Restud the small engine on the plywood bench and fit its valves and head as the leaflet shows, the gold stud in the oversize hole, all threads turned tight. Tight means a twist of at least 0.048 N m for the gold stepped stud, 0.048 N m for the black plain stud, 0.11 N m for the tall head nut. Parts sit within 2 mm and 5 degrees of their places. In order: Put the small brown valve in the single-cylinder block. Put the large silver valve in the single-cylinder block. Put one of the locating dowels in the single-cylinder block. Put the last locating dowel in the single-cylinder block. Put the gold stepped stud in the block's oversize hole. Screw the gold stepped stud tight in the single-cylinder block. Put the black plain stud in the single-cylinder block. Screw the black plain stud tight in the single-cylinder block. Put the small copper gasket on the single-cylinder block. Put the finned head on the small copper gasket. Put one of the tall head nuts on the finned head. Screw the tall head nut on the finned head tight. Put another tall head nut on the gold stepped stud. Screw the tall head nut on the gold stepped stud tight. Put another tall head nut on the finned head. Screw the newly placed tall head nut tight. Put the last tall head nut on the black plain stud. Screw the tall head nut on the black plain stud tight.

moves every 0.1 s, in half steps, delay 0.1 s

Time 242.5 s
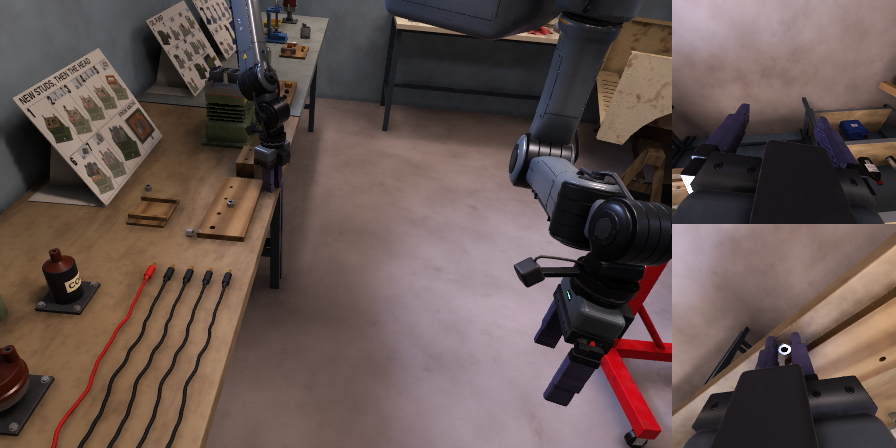C534 R472668532500600500445500416022e447537572 L583624352489599493474491404093e602592442

hold
hold
hold
hold
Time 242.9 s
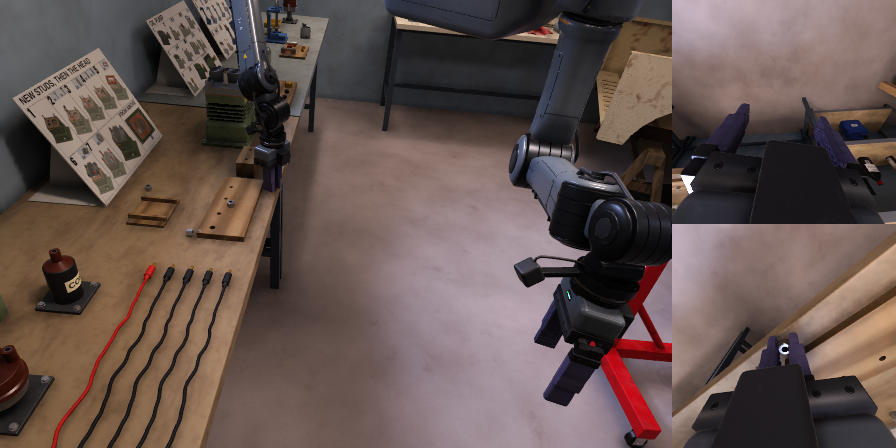C534 R472668532500600500445500416016e447537572 L583624352489599493474491404093e602592442

hold
R500492500
R499480502499498502500
R492466508501496504500
R485452517504492509500
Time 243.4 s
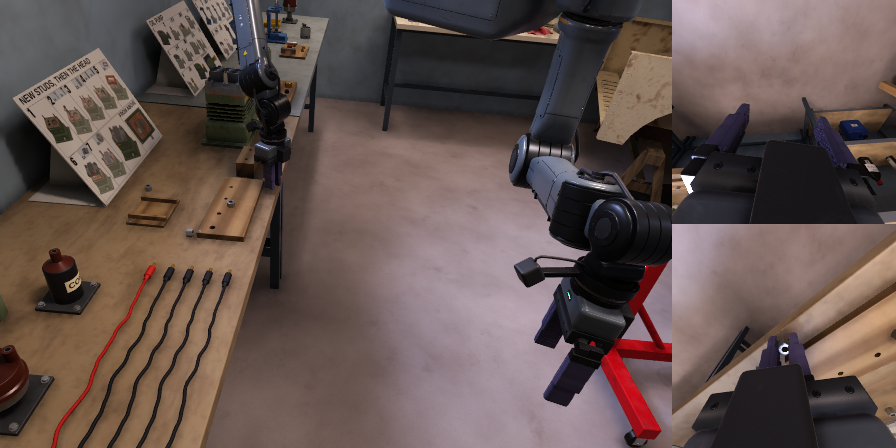C534 R471664533498600500447499416016e447534574 L583624352489599493474491404093e602592442

R475438531507484514500
R467428545509476521500
R457420561516466527500
R452418570523460529500
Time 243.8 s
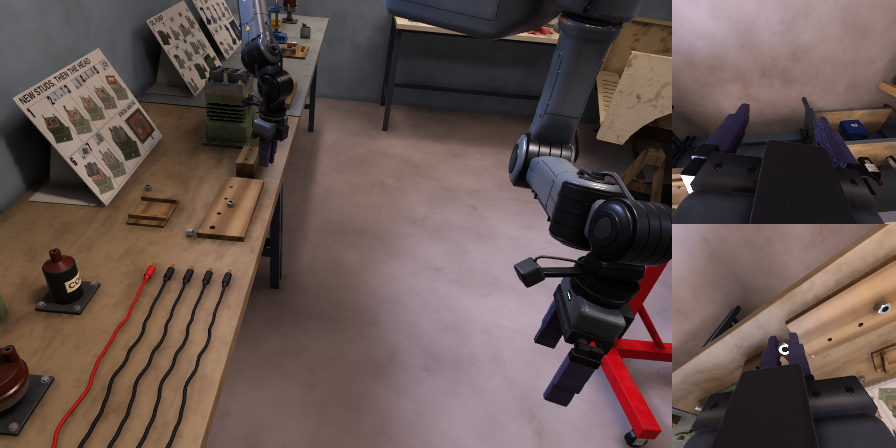C534 R464648542482598506463499407016e450520583 L583624352489599494474491404093e602592442

R451422576528456526500
R451424582532452521500
R452426587536450512500
R452430589536450503500
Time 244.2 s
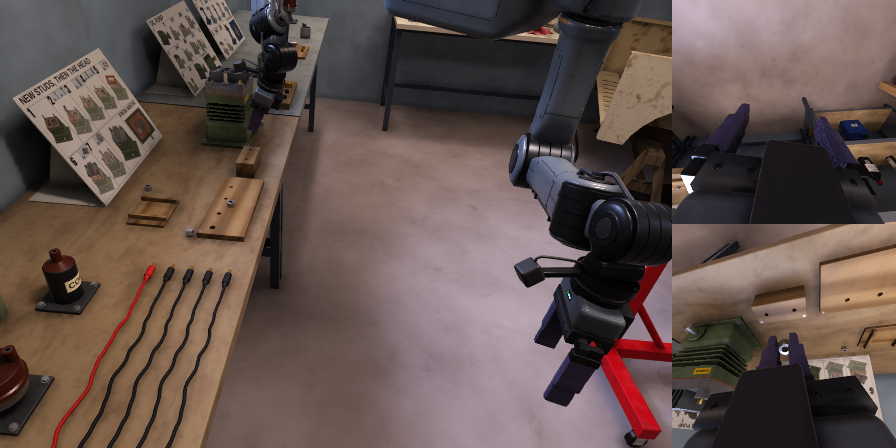C534 R453631560463591519498519402016e457502591 L583624352489599494474491404093e602592442

R454436589535450495500e543416524
R456440590534448488500e547418519
R454444593535446485500e541422509
R454448595534446480500
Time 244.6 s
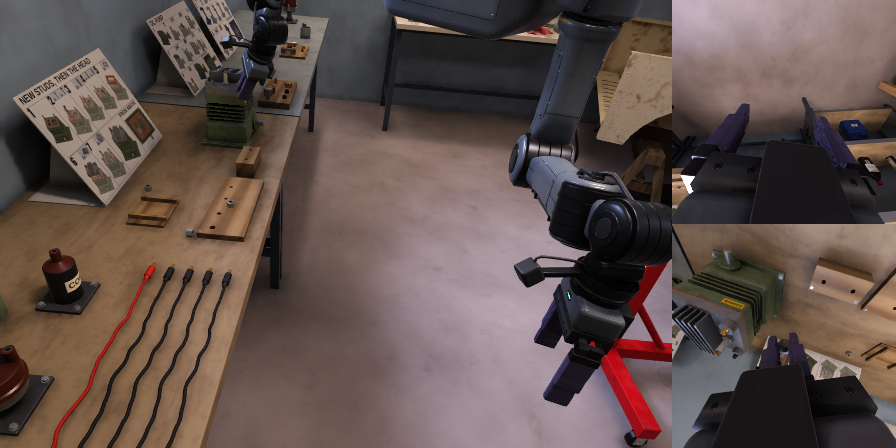C534 R443617581461588528537543418016e466484595 L583624352489599494474491404093e602592442

R453450597534446480500
R453456597534444480500
R453462597533442476500
R454468595528442472500e504468485
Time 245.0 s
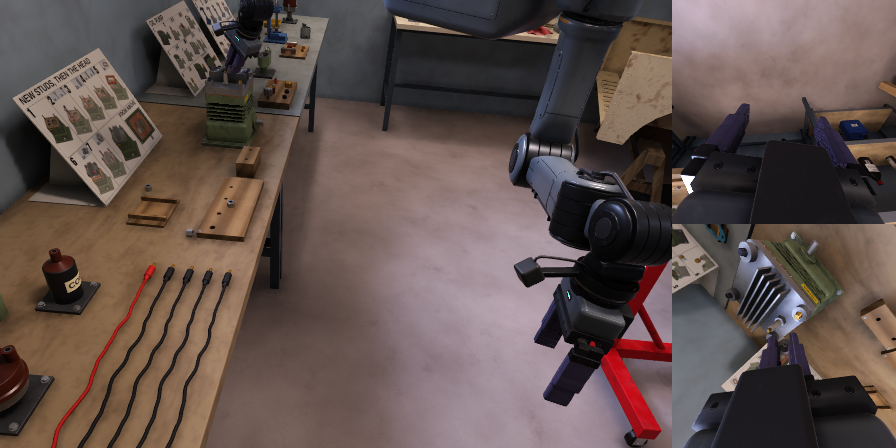C534 R432607602462586534574550455016e470471592 L583624352489599494474491404093e602592442

R455478592518442470500e499480487
R461488585509444465500e489492487
R468500574498450462500e480508490
R473510561488454460500e472526495
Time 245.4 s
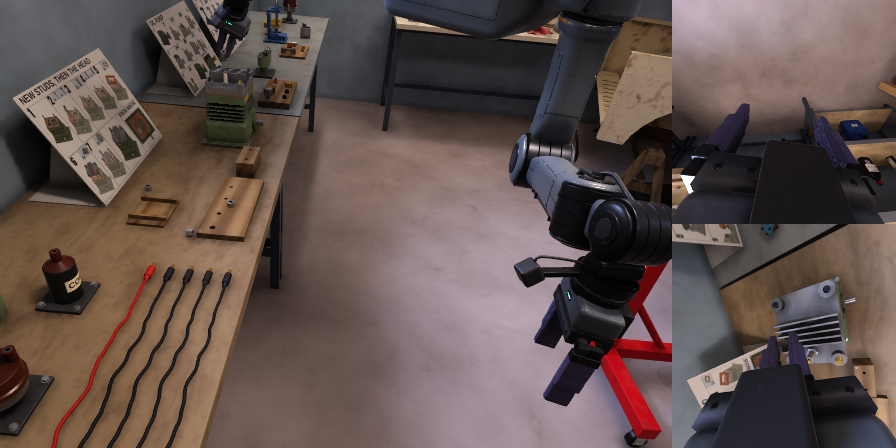C534 R423604621473593526595530495016e467470590 L583624352489599494474491404093e602592442

R478520550481460462500
R481530540476470465500
R487534532479480472500
R490534522482486481500
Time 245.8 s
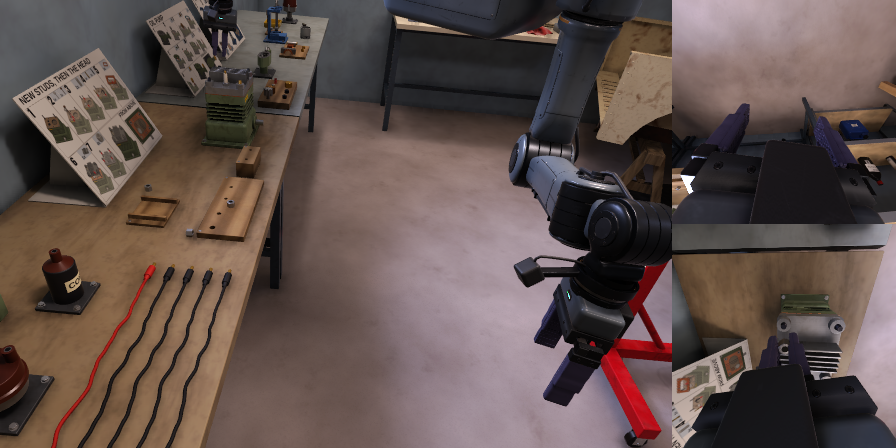C534 R419610631494600506598505517016e460483590 L582624352489599494474491404093e602592442

R494528513489492489500
R497520503495498495500
R499510502
R500504500500500500500
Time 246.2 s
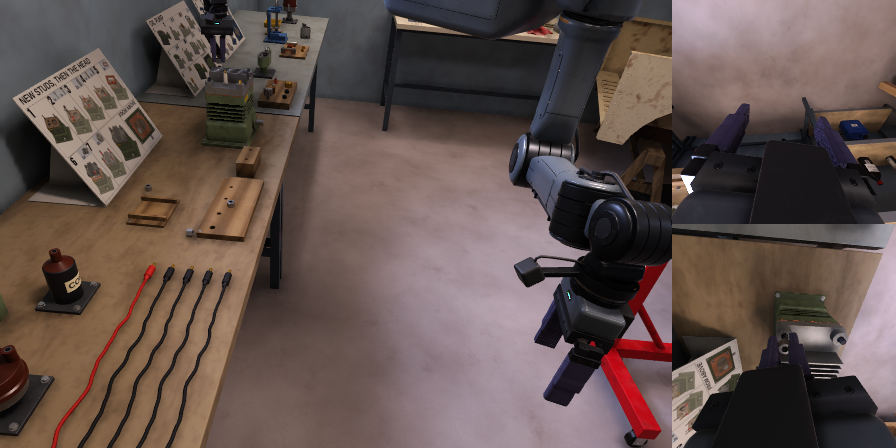C534 R418615633500600500598500520016e458490590 L583624352489599493474491404093e602592442

hold
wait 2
R500502500
R499506502
R499510502
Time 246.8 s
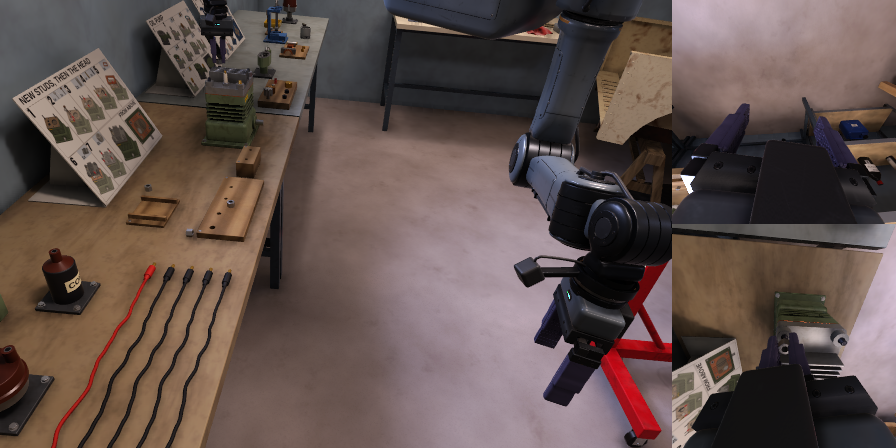C534 R418616633500600500598500520016e458491591 L583624352489599494474491404093e602592442

R500510500
R500510500
R500508500
R500500500
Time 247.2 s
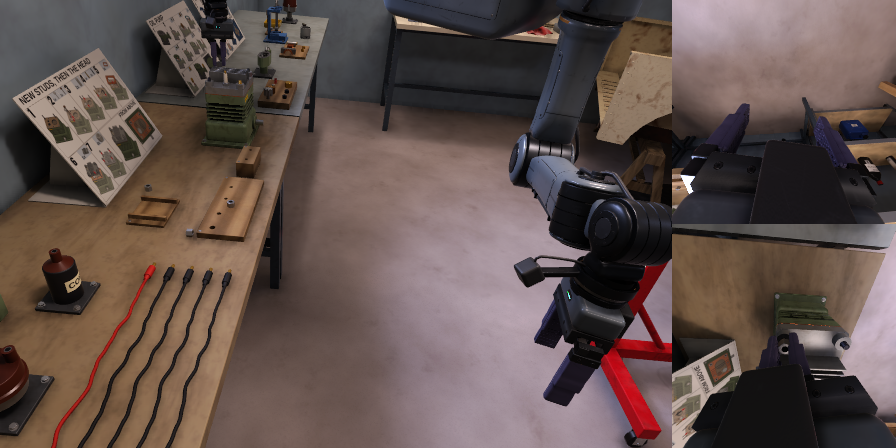C534 R418617633500600500598500520016e457493591 L583624352489599493474491404093e602592442

hold
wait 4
R501500498500548500500
R502500499500596500500
R502500499500610500500
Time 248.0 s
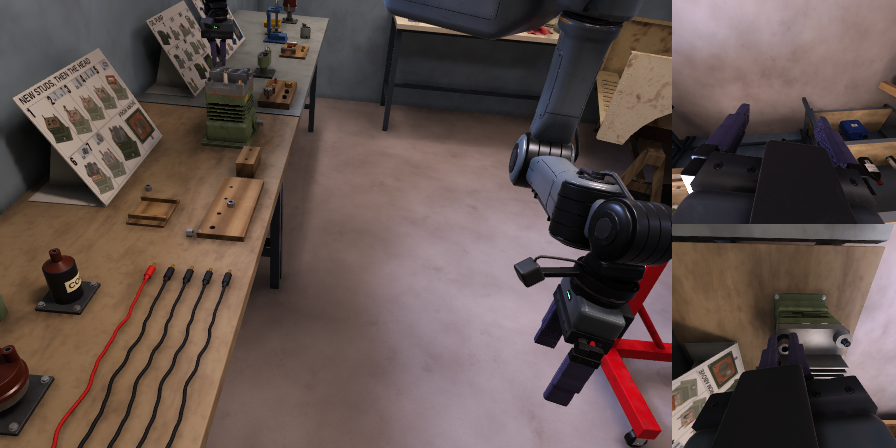C534 R419617633500600500600500494016e459492592 L583624352489599494474491404093e602592442

R503500497500610500500
R501500496500610500500
R501500496499612502500e523504521
R501500496499612502500
